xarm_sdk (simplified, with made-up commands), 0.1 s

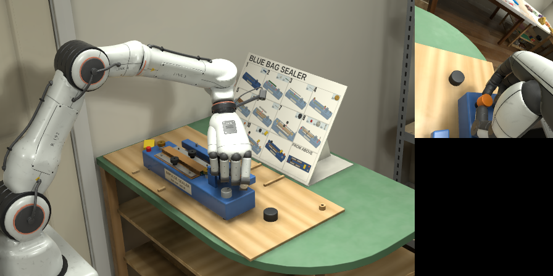R 607 -122 81, -1 -2 -100, -49 -87 2, 8, tips 25 45 154, 26 86 156, 9 63 102, -14 58 91, -31 57 82. Base. Camera -321 -1293 960, 52 73 -44, 80 -60 -5
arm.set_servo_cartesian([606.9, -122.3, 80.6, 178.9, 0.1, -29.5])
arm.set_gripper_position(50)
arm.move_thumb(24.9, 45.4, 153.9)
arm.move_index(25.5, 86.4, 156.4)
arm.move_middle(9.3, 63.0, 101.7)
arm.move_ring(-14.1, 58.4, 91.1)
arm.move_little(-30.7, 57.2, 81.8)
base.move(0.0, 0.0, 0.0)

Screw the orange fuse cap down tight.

arm.set_servo_cartesian([607.9, -122.3, 80.9, 178.9, 0.1, -29.5])
arm.set_gripper_position(76)
arm.move_thumb(26.2, 41.4, 153.9)
arm.move_index(24.6, 90.5, 156.4)
arm.move_middle(9.2, 63.0, 101.8)
arm.move_ring(-14.1, 58.4, 90.7)
arm.move_little(-30.4, 57.2, 82.0)
base.move(-0.1, -0.2, 0.0)
